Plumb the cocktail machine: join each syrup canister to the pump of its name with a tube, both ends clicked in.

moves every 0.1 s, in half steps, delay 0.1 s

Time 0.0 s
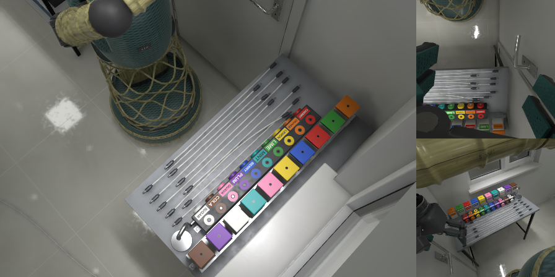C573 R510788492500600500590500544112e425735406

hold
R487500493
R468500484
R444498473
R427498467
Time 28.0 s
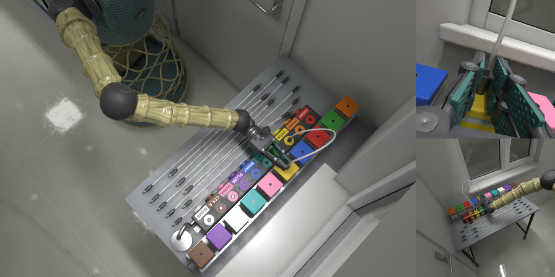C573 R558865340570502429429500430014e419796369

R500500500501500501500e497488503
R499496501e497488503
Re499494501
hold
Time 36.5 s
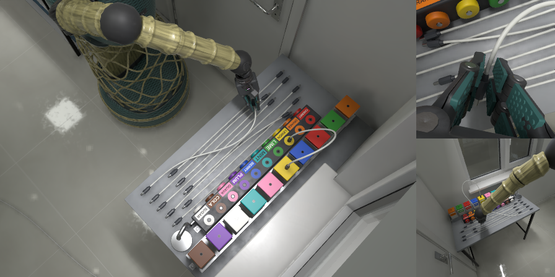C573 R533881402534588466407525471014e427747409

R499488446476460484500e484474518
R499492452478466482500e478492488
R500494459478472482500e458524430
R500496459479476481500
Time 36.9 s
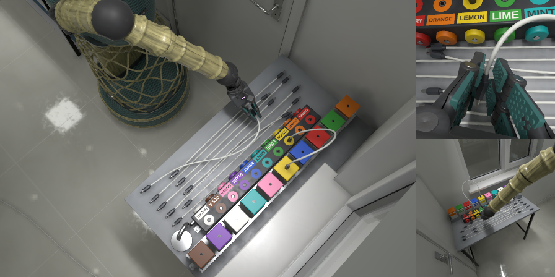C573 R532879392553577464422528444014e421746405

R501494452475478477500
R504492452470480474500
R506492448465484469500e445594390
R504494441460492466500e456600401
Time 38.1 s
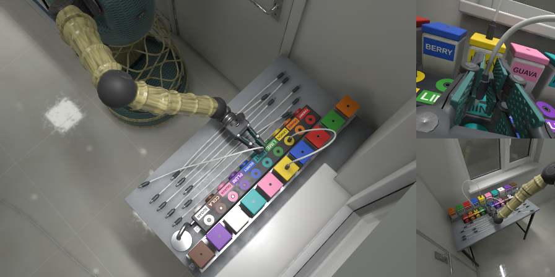C573 R539878356572502430430501428014e422785376

R535500461e518516505
R519500482
R504498496500500500500
hold
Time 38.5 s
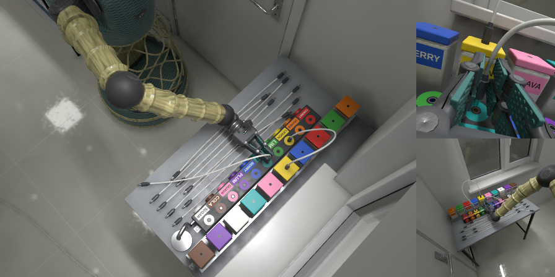C573 R544878351571500430430500429014e425787376

hold
hold
hold
hold
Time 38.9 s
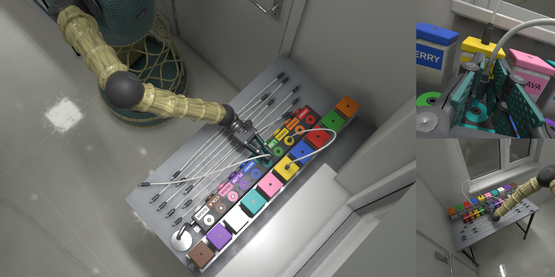C573 R544878351571500430430500429014e425787376

R499506499499500501500
R499514496497500500500
R499520496
R499520499
R500520500
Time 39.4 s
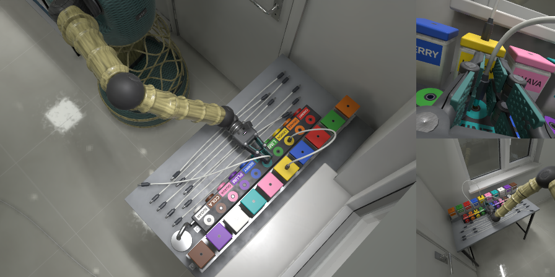C573 R543881350571499430430499429014e426790376

R500522500501500501500
R501528501503500503500
R500530500504500504500
R501534499
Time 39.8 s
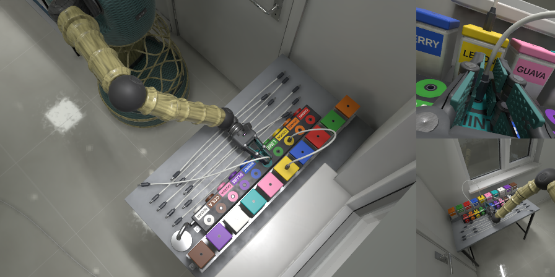C573 R543884350571499429429499429014e427793375

R501534499504500504500e507510502
R501536499
R501532499
R500516500501500504500
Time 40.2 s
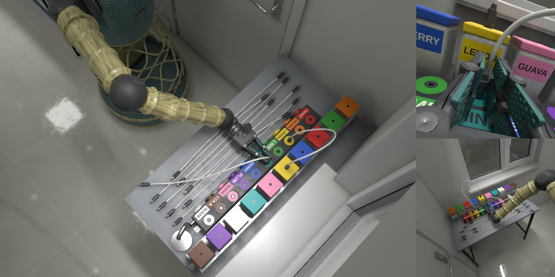C573 R543885350571499429429499429014e427793375

R500500500500500503500
R500496500
R501496501500498500500
hold
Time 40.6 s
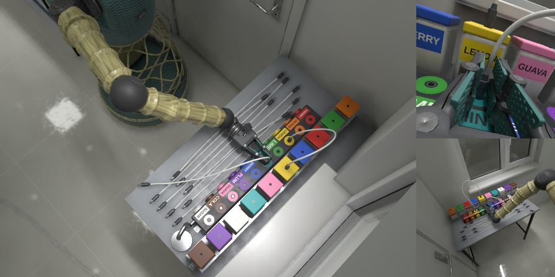C573 R543885350571500430430499429014e427792375

hold
R499496501500500500510
R499496501500500500508
R499498501
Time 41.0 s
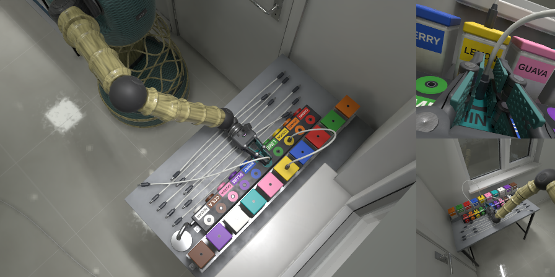C573 R543884350571500430430499429025e426792375

hold
hold
R499500501
R496500504
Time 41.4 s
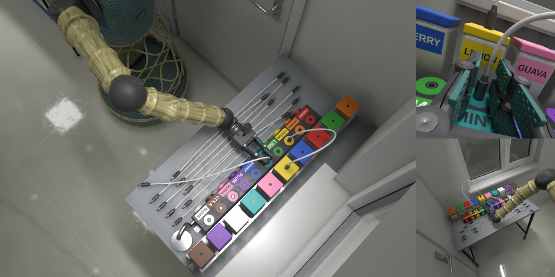C573 R543884350571500430430499429022e426792375

R478498518
R458494531500502503500e487478501
R431492535502506514500e477452505
R410490530505512528500e464428509
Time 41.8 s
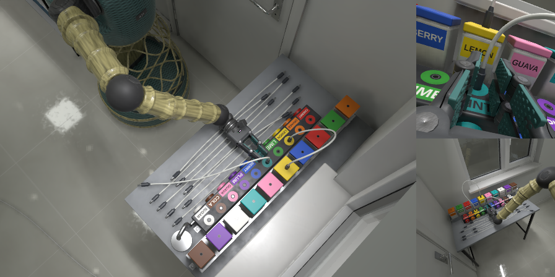C573 R534884356570503429429496430022e423787375

R399490518507518540500e456416514
R395492508511520547500e450410520
R394494498516520549500e447410523
R394494493518520549500e444412525
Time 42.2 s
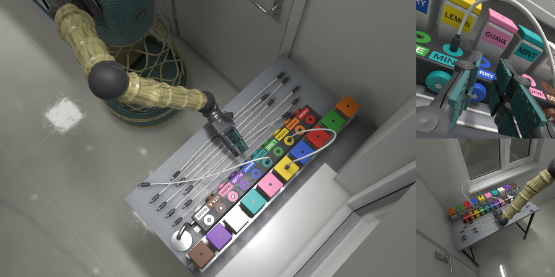C573 R512882357555529422424478439022e413768379

R394496490523516547500e438418525
R394498484528514547500
R393496480531510548500
R394498479534504545500
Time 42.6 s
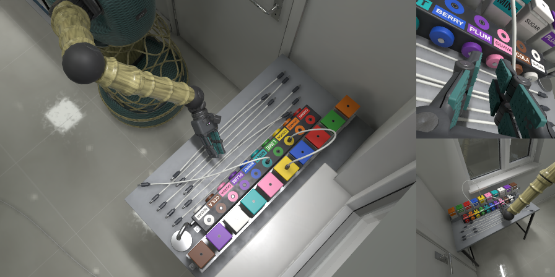C573 R489881354533558425429464440022e398752383

R396500477537496539500
R399500477539490535500
R404502478537484531500e426456521
R416502478533480526500e437466518
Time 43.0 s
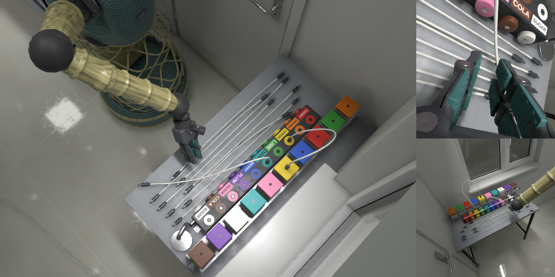C573 R468882349519582446443464426022e380742387

R421502475530478523500e425486496
R422504472528474521500e403512470
R420508471528472518500e384538453
R417512468526468519500e371560443
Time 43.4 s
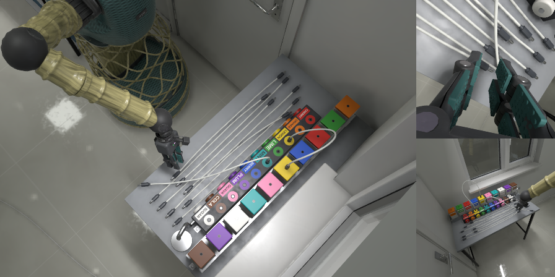C573 R451882343513593467463474411022e360744382

R418516465526464519500e373574441
R418526459525460521500
R419538455524456519500
R442544462519460518500
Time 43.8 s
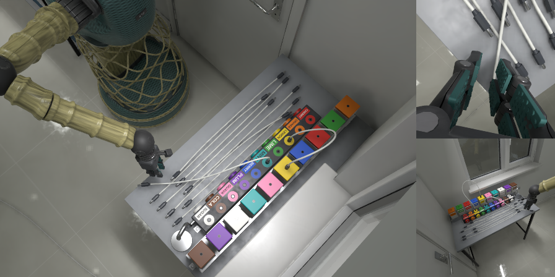C573 R433888335506599488493488401022e336761370

R467546471514468515500
R489530483507480510500
hold
hold
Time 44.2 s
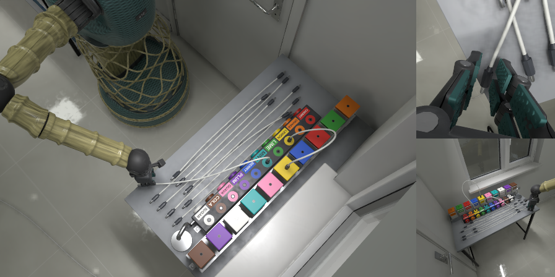C573 R429895330500600496510496401022e335769365

hold
R497520494490502498500
R496538487483502500500
R496540490
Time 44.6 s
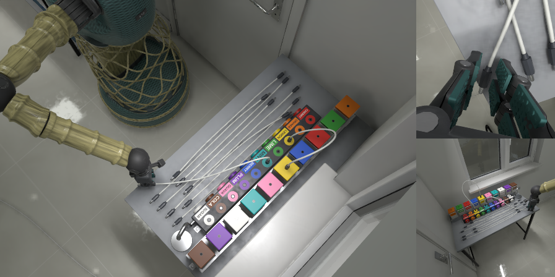C573 R428899329501599490509489401022e337768365

R499532496494500500500
R499522499499500499500
R500512500
hold
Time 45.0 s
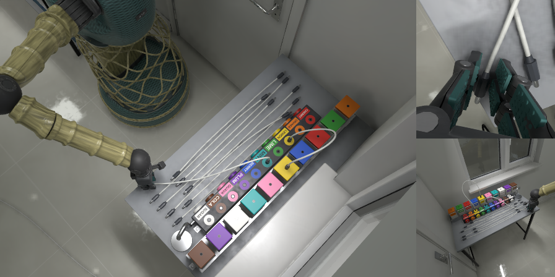C573 R428904328501599488509488401022e340769364

R501500501
R501500501500500500478
hold
hold
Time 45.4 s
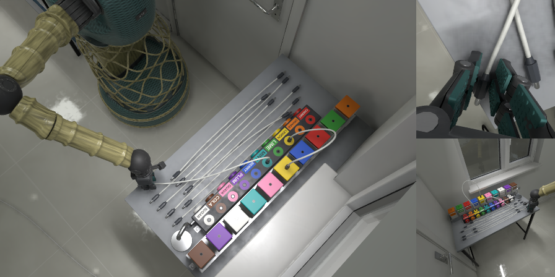C573 R428904328501599488509488401015e340769364

hold
hold
hold
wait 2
R504474502
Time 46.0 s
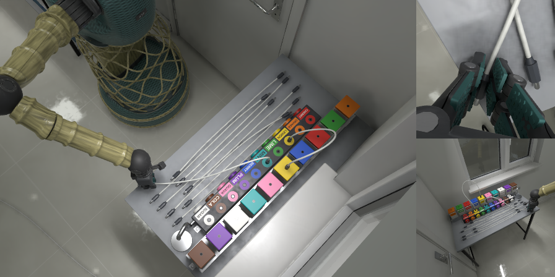C573 R428904328501599488509488401014e340769364

R511446503499502499500
R528424506495512491500
R545418510491524481500e495450532
R563420509485532473500e510440537
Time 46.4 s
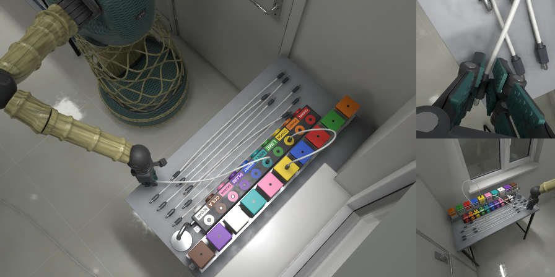C573 R433890329507598484499484401014e338762369

R573428508482536470500
R580436506478536468500
R583444504477534467500
R583450504477530467500e565450537
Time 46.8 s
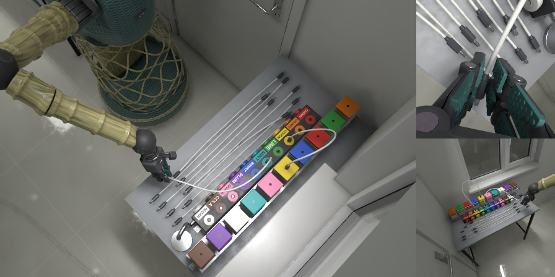C573 R450876330523591465468473409014e348748378

R581456504478526468500e530498502
R582460499474524467500e511528476
R585464494473522462500e514540468
R594462494471518458500e520550460
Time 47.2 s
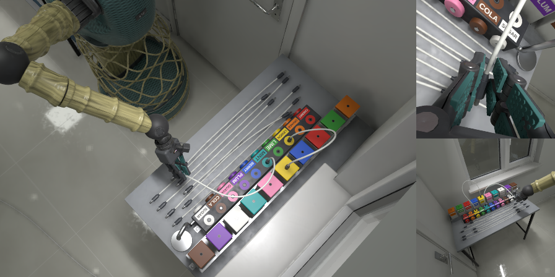C573 R468868330535576445446469422014e354750376

R599462494470514457500e521566450
R598466487470508454500e524578444
R598472482470502451500
R598474479472498450500
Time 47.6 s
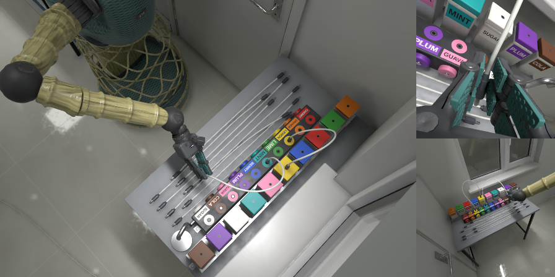C573 R489861328551549429431474432014e361764366

R597478477475496450500
R594482469479494448500
R593488462482492449500
R586494451483490453500e548594469
